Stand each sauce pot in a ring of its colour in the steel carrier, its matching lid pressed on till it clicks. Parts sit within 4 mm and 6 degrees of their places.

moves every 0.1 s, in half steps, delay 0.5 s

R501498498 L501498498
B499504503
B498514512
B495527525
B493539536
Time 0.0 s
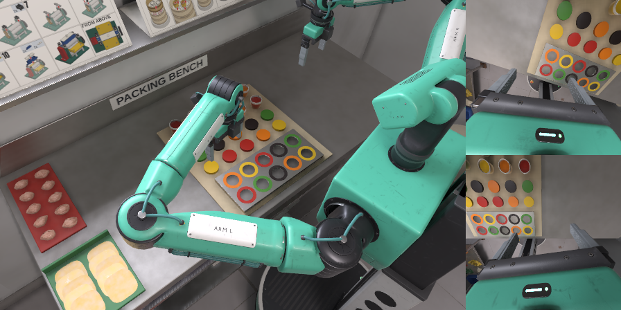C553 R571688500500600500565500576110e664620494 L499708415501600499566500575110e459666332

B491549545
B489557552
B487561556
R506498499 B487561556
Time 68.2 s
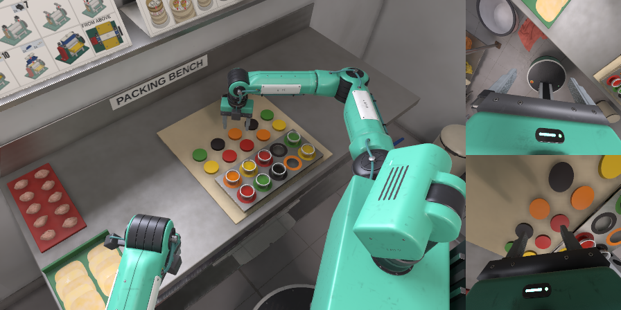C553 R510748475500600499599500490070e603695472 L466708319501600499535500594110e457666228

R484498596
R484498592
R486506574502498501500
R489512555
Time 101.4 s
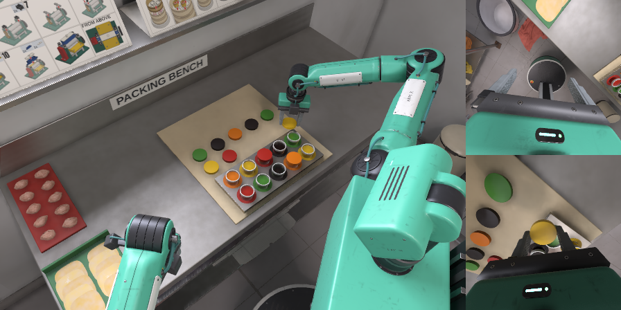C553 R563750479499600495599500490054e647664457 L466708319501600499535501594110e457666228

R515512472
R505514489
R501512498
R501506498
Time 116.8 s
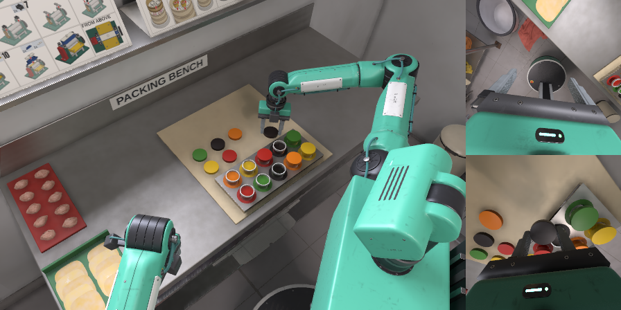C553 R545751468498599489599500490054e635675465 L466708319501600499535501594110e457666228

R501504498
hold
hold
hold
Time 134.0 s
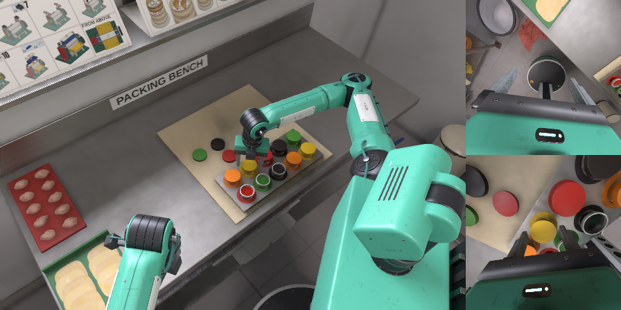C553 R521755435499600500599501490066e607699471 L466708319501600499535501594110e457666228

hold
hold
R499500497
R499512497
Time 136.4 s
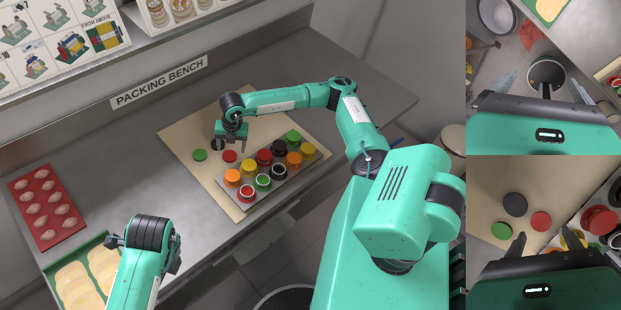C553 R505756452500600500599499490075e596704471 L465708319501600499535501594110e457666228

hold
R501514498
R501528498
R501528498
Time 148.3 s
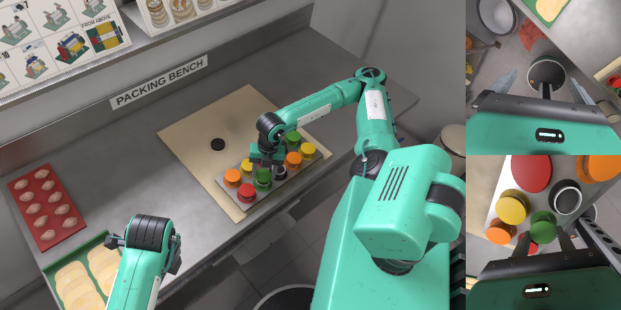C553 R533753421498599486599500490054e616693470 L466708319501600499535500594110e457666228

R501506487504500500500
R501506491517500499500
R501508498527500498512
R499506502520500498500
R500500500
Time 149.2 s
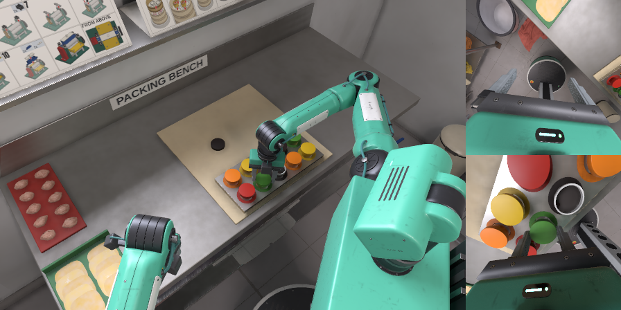C553 R533757420499600496599500490063e611698471 L466708319501600499535501594110e457666228

R503478499
hold
R501498498
R501498498500500500466
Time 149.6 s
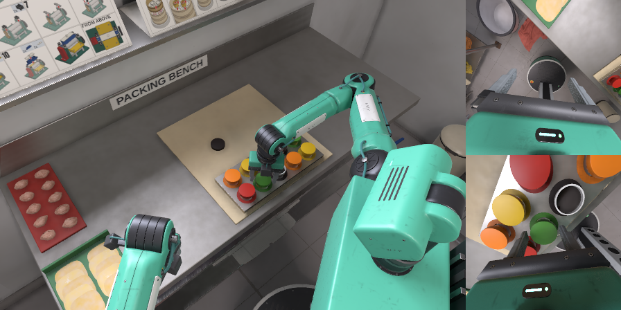C553 R533757420500600500599500490066e610699471 L466708319501600499535500594110e457666228

hold
hold
hold
R501500498
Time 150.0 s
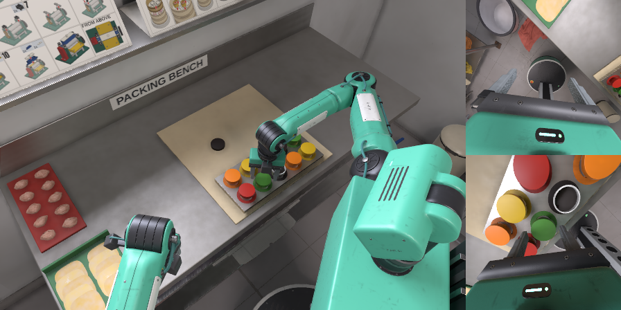C553 R533753420500600500599500490066e610698471 L466708319501600499535500594110e457666228

R501514498
R499526497
R501524498
R501526498
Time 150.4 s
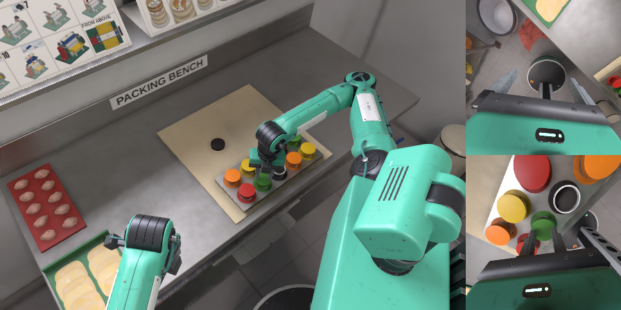C553 R533753420500600500599500490032e610698471 L466708319501600499535500594110e457666228

hold
hold
hold
hold
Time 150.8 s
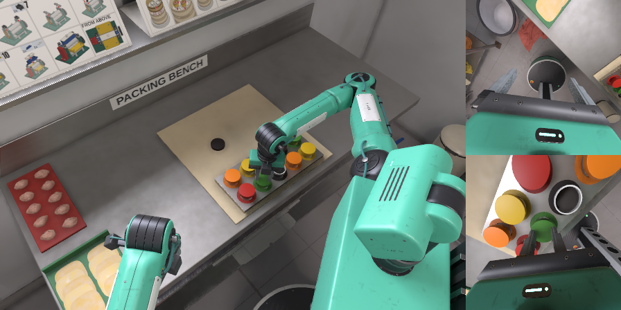C553 R533755420500600500599500490032e610699471 L466708319501600499535500594110e457666228

R491498511
R476472527498500499521
R458466547
R450476561501500503528e480492502
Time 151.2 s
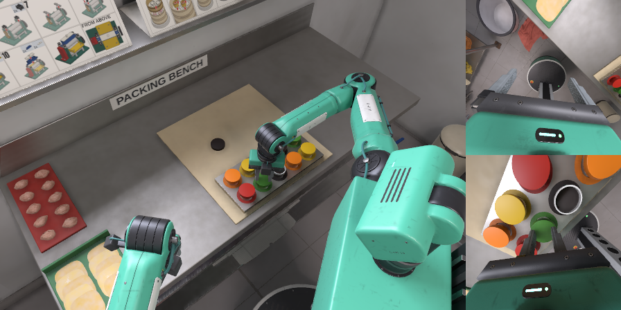C553 R533755420500600501599500490032e610699471 L466708318501600499535500594110e457666228

R443490568
R437496574
R435504573
R434506574
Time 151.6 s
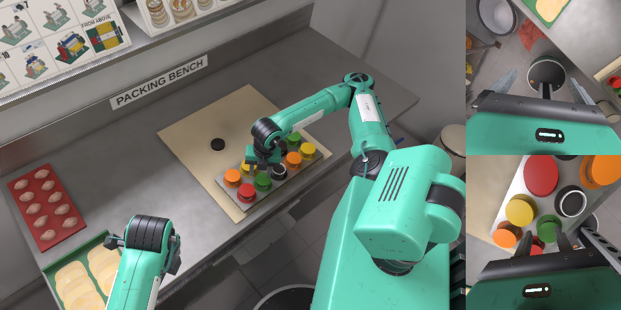C553 R529752424501600500599499490053e609699471 L465708319501600499535501594110e457666228

R434506574
R435508573
R439512570
R443516564
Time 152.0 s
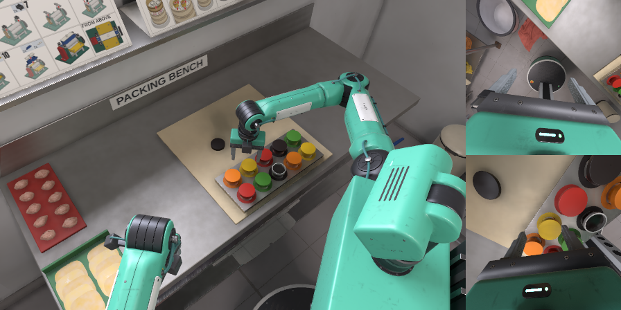C553 R516751440500600499599500490075e604699471 L466708319501600499535500594110e457666228

R455524549
R469530535
R485526516
R496518502
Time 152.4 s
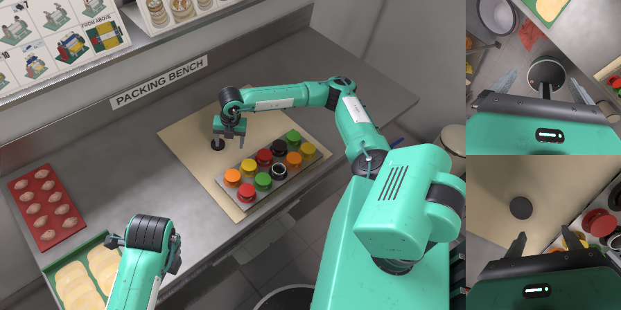C553 R502753456500600499599500490075e595703471 L466708319501600499535501594110e457666228

R502508497
R502502497
hold
hold
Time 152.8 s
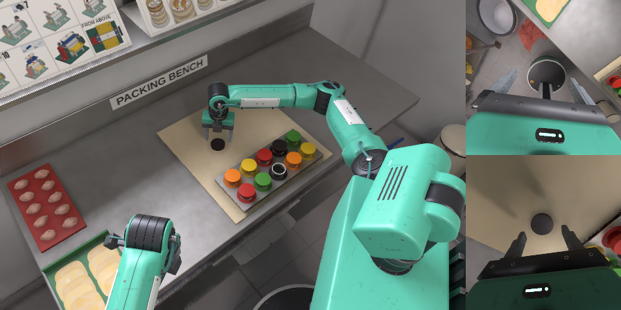C553 R494759467500600500599500490075e587707469 L466708319501600499535501594110e457666228

R501512498
R501528498
R501528498
R501518498
R501508498
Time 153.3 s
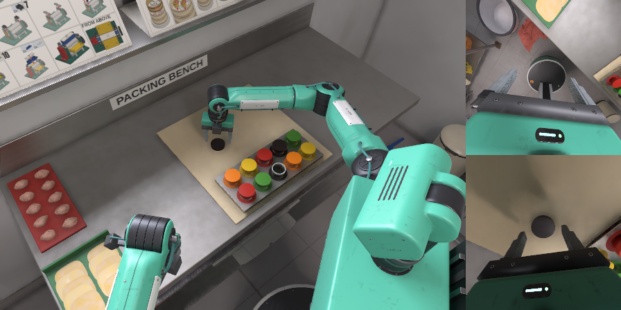C553 R494761467500600500599500490075e586708469 L466708319501600499535500594110e457666228

hold
hold
R501498498500500500471
hold
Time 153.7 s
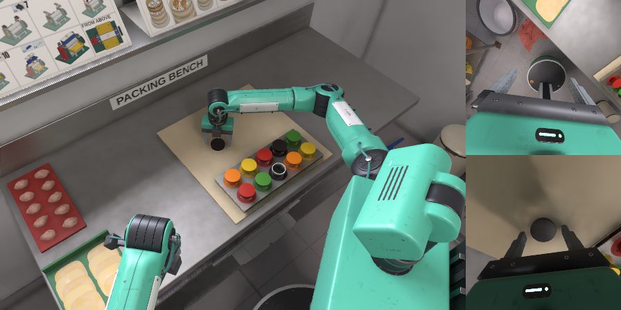C553 R494766467500600500599500490075e586709469 L466708319501600499535500594110e457666228

hold
hold
R505494496
R513474491
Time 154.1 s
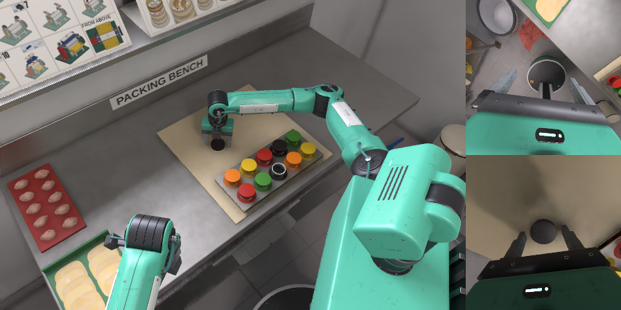C553 R494767467500600500599500490075e586710469 L466708319501600499535500594110e457666228

R527452484
R547446471497500501500
R568450456493500500500
R583460448491500499500
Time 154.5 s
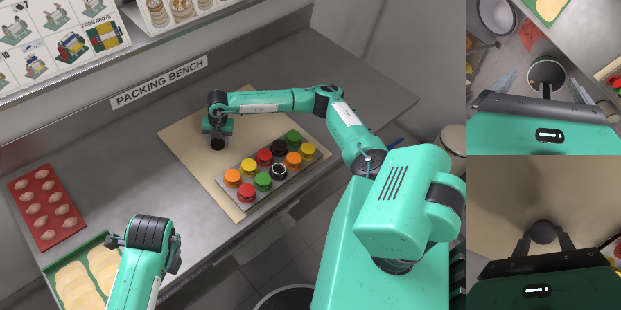C553 R494767467500600500599500490054e586710469 L466708319501600499535500594110e457666228

R592468444491500499500
R594474441491500499500
R594476441491500499500
R594478441491500499500
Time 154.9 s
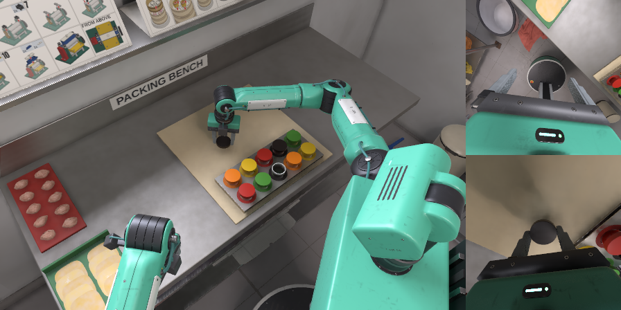C553 R501758462499600499599501490054e592706470 L466708319501600499535500594110e457666228

R595480439491500499500
R592484440491500499500
R586490446491500499500
R570502457
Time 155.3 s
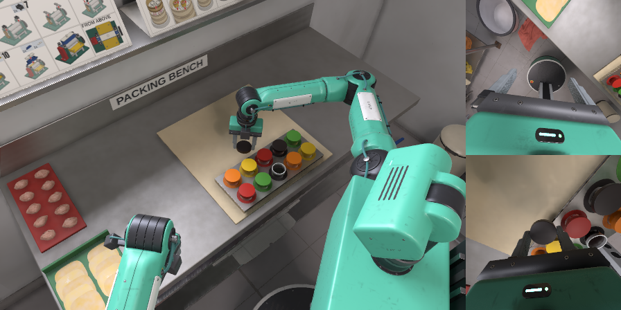C553 R520752451499600493599501490054e609697471 L466708319501600499535500594110e457666228

R552514467497500501500
R527520479
R509518494
R501512498
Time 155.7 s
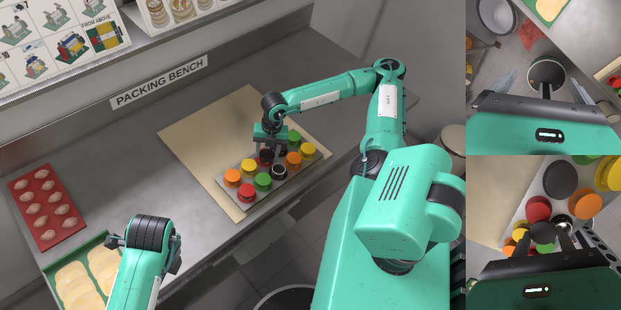C553 R539748438499599488599500490054e626683468 L466708319501600499535500594110e457666228

R501506498
hold
hold
hold
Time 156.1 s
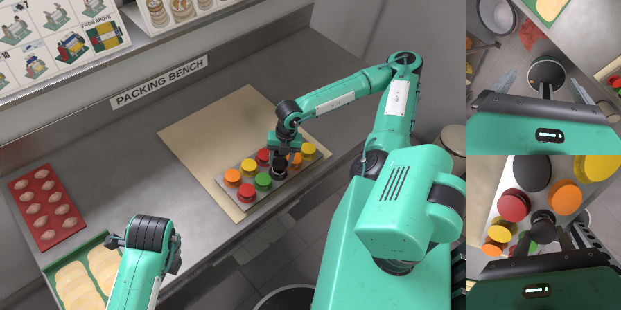C553 R548751433498599486600500490054e635673465 L466708319501600499535500594110e457666228

hold
R501508498
R501516498
R501514491
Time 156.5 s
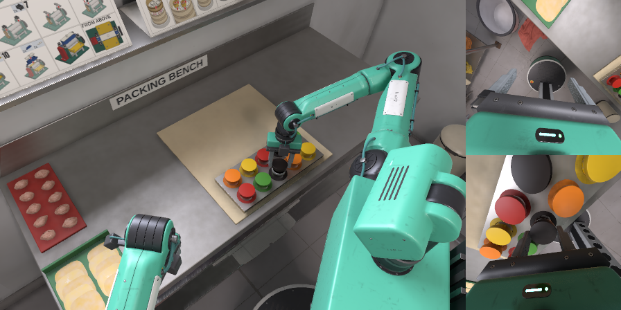C553 R548753433498599486599500490054e634674465 L466708319501600499535501594110e457666228

R500506486503500499500
R501504491517500499500
R503508499527500498512
R502506501520500498500
hold
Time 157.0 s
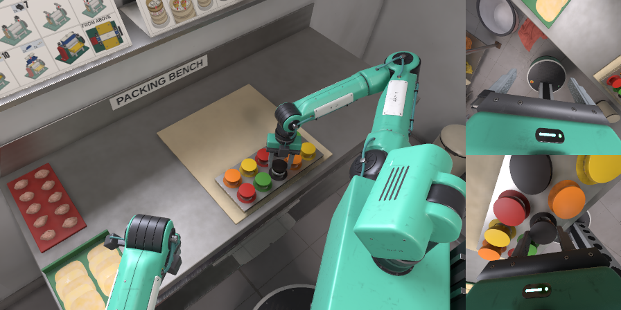C553 R548754433499599486600500490054e634674465 L466708319501600499535500594110e457666228

hold
R501496498502500501500
R501482498
R502472497
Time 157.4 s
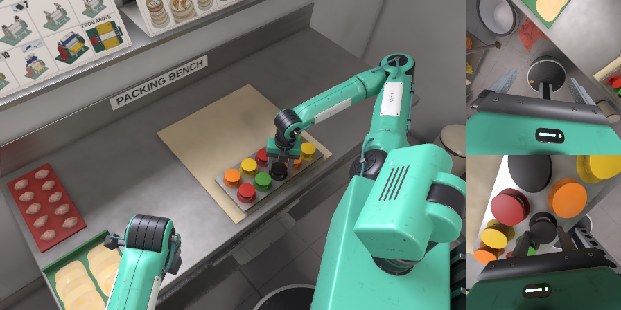C553 R548757432500600496600500490066e631678466 L466708319501600499535500594110e457666228

R502478497
hold
hold
R501498498500500500466
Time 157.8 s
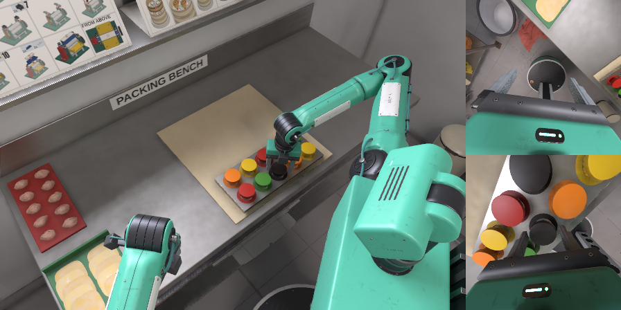C553 R548757432500600500599500490066e630679467 L466708319501600499535501594110e457666228

hold
hold
hold
R501500498
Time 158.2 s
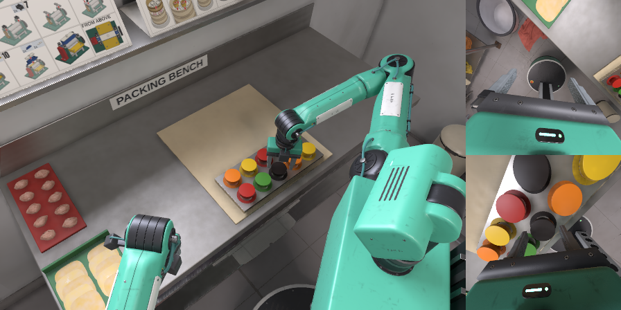C553 R548753432500600500600500490066e631677466 L466708319501600499535500594110e457666228

R501512498
R501524498
R501526498
R499526497
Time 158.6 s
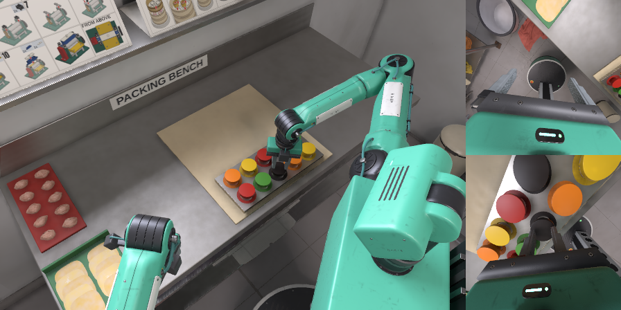C553 R548753432500600500600500490032e631677466 L466708319501600499535500594110e457666228

hold
hold
R501526498
hold
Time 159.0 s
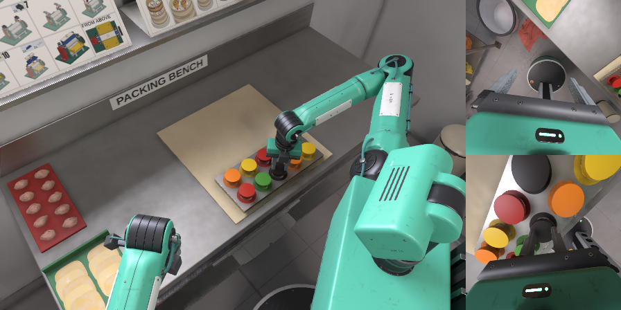C553 R548755432500600500600500490032e631678467 L466708319501600499535500594110e457666228

R501520498
R501486498
R501446498498500499540
R500412488500500500540
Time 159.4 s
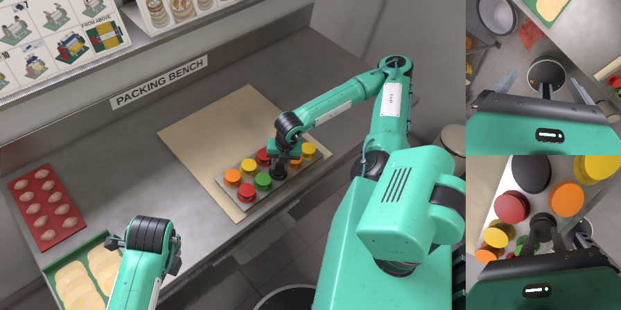C553 R548755432500600501599500490032e630679467 L466708318501600499535500594110e457666228

R501400477502500501540
R498402473502500501540
R495406473500500500531
R496418476
R497434482
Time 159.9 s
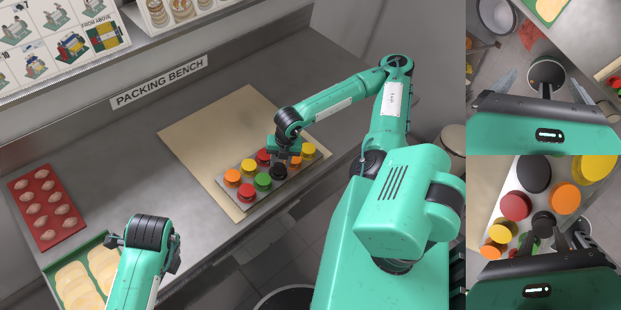C553 R547748432501600500599499490051e631678466 L465708319501600499535501594110e457666228

R499456487
R501478491
R503492495
hold
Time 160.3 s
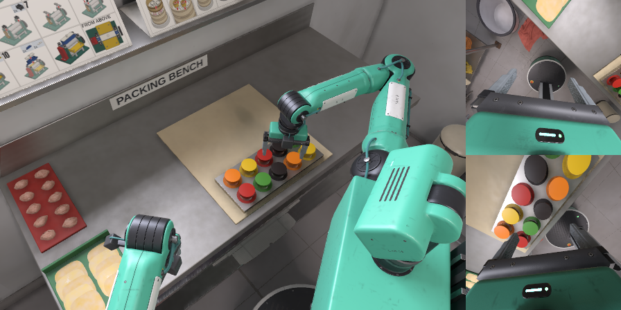C553 R546728426500600500599500490110e630678467 L466708319501600499535500594110e457666228

R501498498
hold
hold
hold
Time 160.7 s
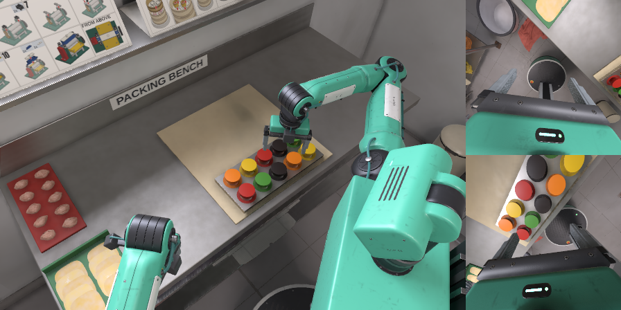C553 R546720424500600500599500490110e625682469 L466708319501600499535500594110e457666228

hold
hold
hold
hold
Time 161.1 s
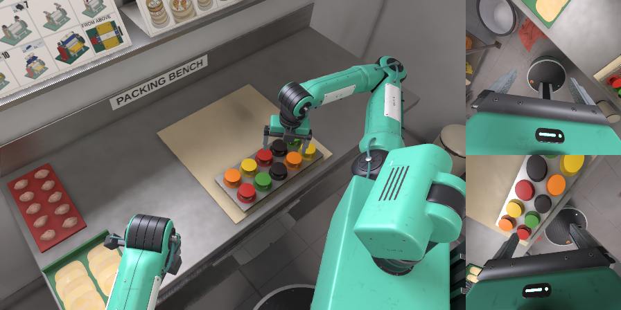C553 R546720424500600500599500490110e625682469 L466708319501600499535500594110e457666228

hold
hold
hold
hold
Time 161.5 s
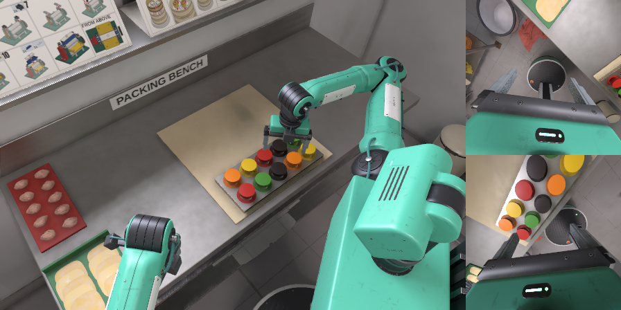C553 R546720424500600500599500490110e625682469 L466708319501600499535500594110e457666228

hold
hold
hold
hold
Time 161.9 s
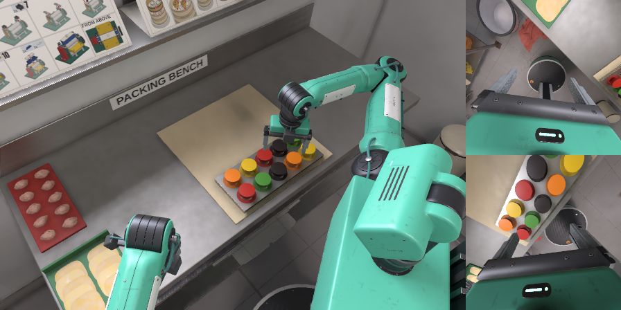C553 R546720424500600500599500490110e625682469 L466708319501600499535500594110e457666228

done
